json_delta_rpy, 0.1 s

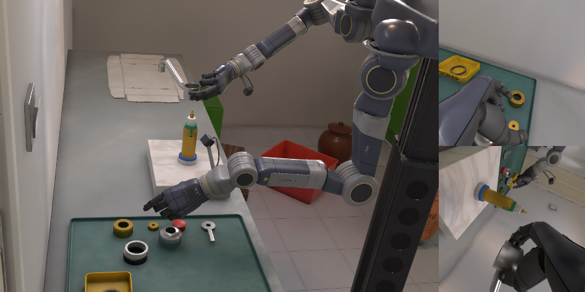R 554 -193 219, 93 14 -33, -17 99 -4, 47, tips 15 16 124, 23 79 125, 6 77 126, -10 43 56, -22 42 50. L 561 275 96, 56 -44 -70, -61 -79 1, 42, tips 16 -7 125, 15 -86 125, 6 -44 74, -10 -40 66, -22 -39 60. Base. Camera 375 1434 884, 4 -89 -46, -99 -11 11

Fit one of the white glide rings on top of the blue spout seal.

{"right": {"grip": 0.34}, "left": {"position": {"x": 3.5, "y": 25.5, "z": -4.5}, "rotation": {"roll": -0.1, "pitch": 0.0, "yaw": 1.9}}}
